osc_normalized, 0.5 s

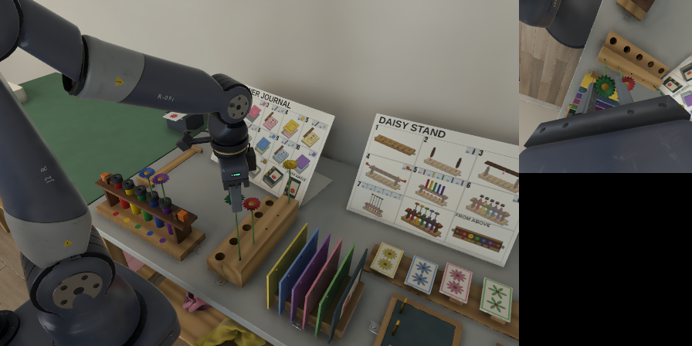R 354 -104 266, 2 1 -100, 71 70 2, 35. Base. Camera -59 -439 727, 67 44 -60, 54 -84 -2

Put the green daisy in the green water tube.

[0.284, 0.243, 0.206, -0.007, 0.000, -0.059, 0.39, 0.000, 0.000, 0.000]
